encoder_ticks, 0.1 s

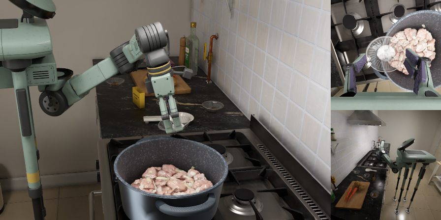R joints 32 124 84 59 78 107 -74, 508 -539 221, 25 -8 -96, -32 -95 -1, 93. Torso joints 599. Base. Camera 144 -1511 693, 30 87 -39, 95 -32 2
2411,3455,3008,2721,2940,3271,1207,93,599,0,0,2048

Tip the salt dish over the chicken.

2436,3456,3018,2709,2974,3257,1205,89,599,0,0,2048
